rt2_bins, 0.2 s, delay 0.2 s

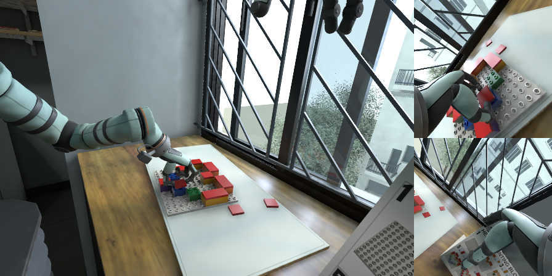R 469 -171 403, 0 0 -100, 100 0 0, 81, tips 13 -10 103, 18 89 104, 3 90 105. L 485 156 39, 0 1 -100, -99 11 0, 16, tips 14 -19 90, 14 -59 91, 5 -37 54. Camera 296 -316 356, 47 82 -33, 88 -48 5

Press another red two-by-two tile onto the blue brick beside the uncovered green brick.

0 128 128 128 128 128 128 0 128 128 128 128 128 128 128 128 128 128 127 128 128 128 126 251 128 128 128 128 128 128 128 128 128
